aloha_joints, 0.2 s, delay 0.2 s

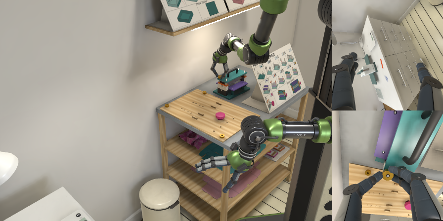R joints 87 18 70 32 -67 119, 154 -744 132, -4 3 -100, -83 55 5, 13, tips 0 -18 143, 12 10 145, -12 14 147. L joints -5 -26 121 0 -85 0, 416 191 199, 76 -7 -65, -64 6 -76, 126, tips 0 75 145, 12 -74 147, -12 -74 147. Torso joints 838. Base. Camera 621 999 996, -6 -85 -52, -99 10 -6
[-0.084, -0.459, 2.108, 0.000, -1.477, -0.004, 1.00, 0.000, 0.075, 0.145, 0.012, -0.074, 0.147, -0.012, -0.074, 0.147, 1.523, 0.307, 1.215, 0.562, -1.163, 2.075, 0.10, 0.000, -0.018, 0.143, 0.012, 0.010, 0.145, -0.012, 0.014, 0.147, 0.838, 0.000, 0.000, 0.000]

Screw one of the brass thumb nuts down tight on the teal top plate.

[-0.084, -0.458, 2.107, 0.000, -1.477, -0.004, 1.00, 0.000, 0.075, 0.145, 0.012, -0.074, 0.147, -0.012, -0.074, 0.147, 1.526, 0.312, 1.210, 0.579, -1.185, 2.041, 0.00, 0.000, -0.016, 0.142, 0.012, 0.009, 0.145, -0.012, 0.011, 0.146, 0.838, 0.000, 0.000, 0.000]
